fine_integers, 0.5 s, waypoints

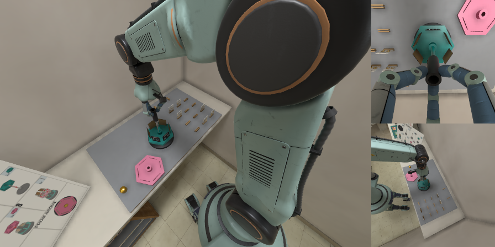R 429 132 1095, 0 1 -100, 17 99 1, 18, tips 0 -18 146, 16 8 146, -13 8 146. Base. Camera 38 176 1498, 52 -27 -81, -46 -89 0
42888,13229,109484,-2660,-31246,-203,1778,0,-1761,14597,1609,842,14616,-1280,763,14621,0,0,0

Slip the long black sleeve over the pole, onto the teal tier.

42996,13207,101539,-2662,-31259,-210,302,0,-1060,14296,412,247,14019,-280,266,14122,-2,3,0
